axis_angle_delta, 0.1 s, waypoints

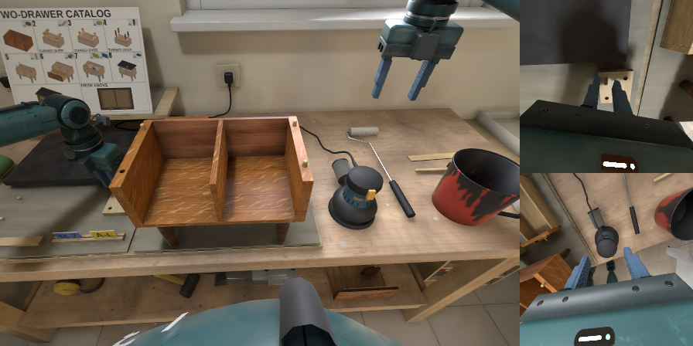R 599 -194 314, 0 0 -100, 1 -100 0, 60. L 479 450 78, 0 0 -100, -8 -100 0, 23. Base. Head 8 45. Camera 110 11 541, 70 10 -71, 14 -99 0

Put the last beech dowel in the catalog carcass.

right position: 0.0 0.0 0.0; rotation: 0.48 -0.84 0.24 0.4
left position: 0.0 0.0 -0.8; rotation: 0.78 -0.46 -0.42 0.1
base: 0.0 0.0 0.0
head: 0.1 0.0
